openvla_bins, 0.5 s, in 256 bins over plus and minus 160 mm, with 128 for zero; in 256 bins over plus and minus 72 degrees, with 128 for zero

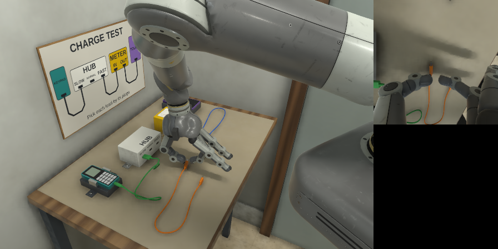R 4 113 857, 14 86 50, 95 2 -30, 12, tips 0 -19 158, 30 120 161, 0 16 160, -30 125 157. Base. Camera 591, 0 -84 -54

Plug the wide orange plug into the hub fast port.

123 127 124 127 127 125 10 128 131 127 128 127 128 128 124 126 128 126 129 128 128 128
